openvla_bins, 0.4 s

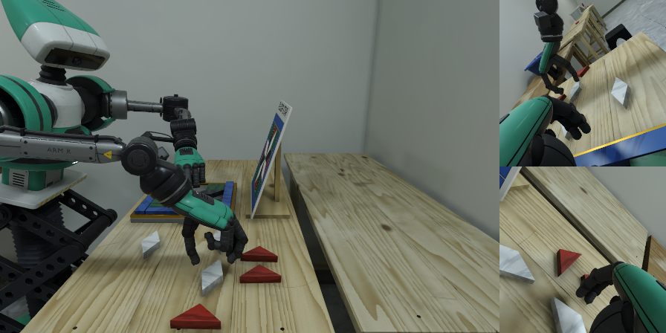R -66 160 572, 0 96 27, 98 -6 18, 47, tips 15 16 125, 24 78 125, 7 78 125, -10 40 66, -22 40 59. L -165 81 804, 7 100 -1, -24 3 97, 40, tips 15 -19 125, 24 -74 125, 6 -74 125, -10 -40 66, -21 -39 60. Base. Camera 1155, 0 -96 -27

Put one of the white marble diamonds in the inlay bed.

128 128 128 128 128 128 126 128 128 128 128 128 128 128 128 128 128 128 128 128 128 128 128 124 127 128 128 128 105 128 128 128 128 128 128 128 128 128 128 128 128 128 128 128 128 128 128
